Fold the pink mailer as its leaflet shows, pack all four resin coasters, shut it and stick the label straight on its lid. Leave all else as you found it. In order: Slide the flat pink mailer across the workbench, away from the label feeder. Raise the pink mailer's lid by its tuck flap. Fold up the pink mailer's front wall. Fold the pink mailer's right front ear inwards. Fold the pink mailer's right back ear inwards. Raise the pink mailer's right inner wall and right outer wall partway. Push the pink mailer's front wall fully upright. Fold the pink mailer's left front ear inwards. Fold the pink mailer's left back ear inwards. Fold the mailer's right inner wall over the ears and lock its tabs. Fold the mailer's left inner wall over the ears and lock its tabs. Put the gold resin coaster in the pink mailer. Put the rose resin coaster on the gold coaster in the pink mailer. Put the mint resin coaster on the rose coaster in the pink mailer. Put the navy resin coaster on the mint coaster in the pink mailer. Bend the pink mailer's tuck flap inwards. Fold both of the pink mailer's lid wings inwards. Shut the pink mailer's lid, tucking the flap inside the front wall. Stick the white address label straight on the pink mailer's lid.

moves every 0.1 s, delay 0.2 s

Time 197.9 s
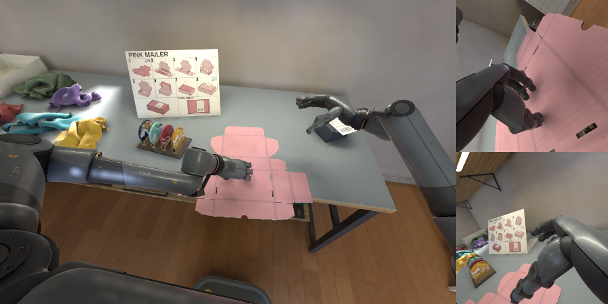C551 R561596369410544502491476597096t517487622i529606623m506608625r482607621e610592256 L508648342510591541400508505041t517475623i527414624m506422624r484420621e400571303 E510550

R511520539500521500500 L493485500499496501500t501506500i500505500
R512521541500524500500 L489485499499489497500t500505500i500502500m500498500
R512521538500524500500 L480491496498482494500m500499500
R510518534500522500500 L473491495497475491500
R508519532501520500500 L468491494497471489500
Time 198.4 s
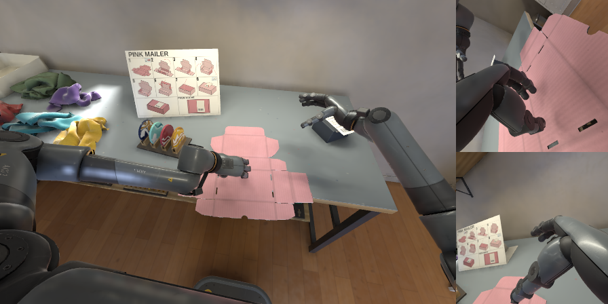C551 R566604384414544526517477596096t517487622i529606623m506608625r482607621e607594258 L505644341507592540400509497048t517484623i527419625m506421625r484420621e397568299 E510550

R505526529503517499500 L464494491497468488500
R503535525503514499500 L461498489496466487500
R503539523503513500500 L460502486496465486500
R502540522503514500500 L460505483496464487500
R498542520503514499500 L460508482496464487500
